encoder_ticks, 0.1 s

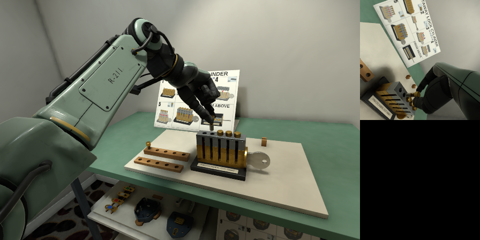R joints -27 -9 127 -27 -76 -11, 507 95 188, 27 -45 -85, 91 42 7, 5, tips 19 37 148, 22 68 150, 8 54 76, -13 51 68. Torso joints 772. Camera 155 -201 358, 58 73 -36, 75 -65 -10
1744,1946,3496,1744,1188,1921,5,19,37,148,22,68,150,8,54,76,-13,51,68,772

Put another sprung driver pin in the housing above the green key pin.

1742,1942,3486,1738,1202,1929,0,21,48,145,23,59,147,8,54,76,-13,52,67,772
